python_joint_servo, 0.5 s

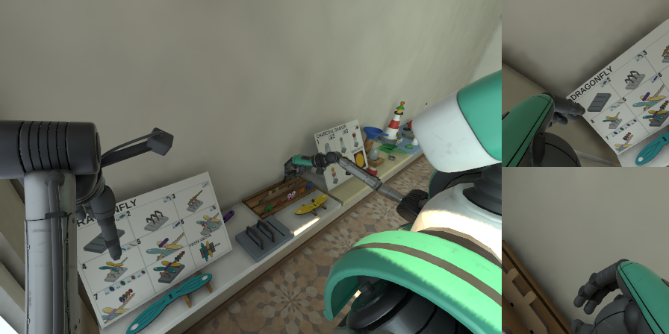R joints 24 35 -8 85 55 -45 -26, 622 -314 919, 37 7 -92, 85 37 37, 13, tips 15 33 124, 24 61 125, 6 61 125, -10 40 66, -21 39 60. L joints 24 70 21 113 74 -101 15, 410 427 1204, 0 0 -100, -100 0 0, 96, tips 15 12 123, 21 -106 124, 4 -106 125, -13 -107 122, -28 -104 102. Torso joints 312. Base. Camera 54 424 1498, 65 -56 -51, -63 -77 4
right.servo_j([0.417, 0.608, -0.140, 1.486, 0.954, -0.788, -0.456])
right.gripper.move(0.013)
right.move_thumb(0.015, 0.033, 0.124)
right.move_index(0.024, 0.061, 0.125)
right.move_middle(0.006, 0.061, 0.125)
right.move_ring(-0.010, 0.040, 0.066)
right.move_little(-0.021, 0.039, 0.060)
left.servo_j([0.425, 1.230, 0.374, 1.975, 1.298, -1.766, 0.268])
left.gripper.move(0.096)
left.move_thumb(0.015, 0.012, 0.123)
left.move_index(0.021, -0.106, 0.124)
left.move_middle(0.004, -0.106, 0.125)
left.move_ring(-0.013, -0.107, 0.122)
left.move_little(-0.028, -0.104, 0.102)
torso.move(0.312)
base.move(0.000, 0.000, 0.000)

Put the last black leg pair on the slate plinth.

right.servo_j([0.470, 0.531, -0.048, 1.313, 0.706, -0.632, -0.237])
